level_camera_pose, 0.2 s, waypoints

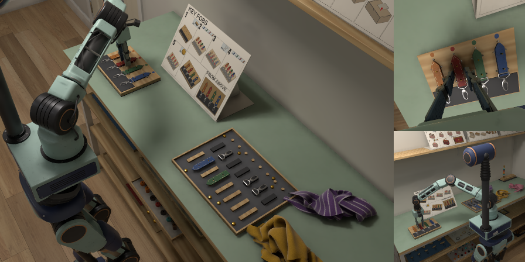R -315 1314 1695, 6 100 5, 55 1 -84, 33. Base. Camera 2211, 0 72 69, 100 0 0
R421828674506600505555501416033 B500500500

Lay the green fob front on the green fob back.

hold
